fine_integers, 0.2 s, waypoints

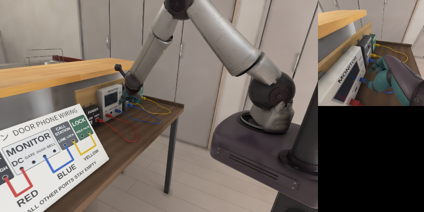R 681 47 800, 59 17 -79, 27 -96 0, 12, tips 15 27 124, 15 67 125, 6 43 73, -10 40 65, -21 39 59. Camera -34 601 1127, 60 -71 -36, -74 -67 7
68064,4749,79995,-28591,-3896,-9852,1239,1479,2748,12445,1536,6675,12546,618,4298,7334,-959,4042,6508,-2140,3884,5943

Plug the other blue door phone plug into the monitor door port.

63490,3478,84883,-28602,-3890,-9829,1252,1495,2756,12446,1523,6640,12542,616,4304,7360,-961,4049,6557,-2068,3887,5882
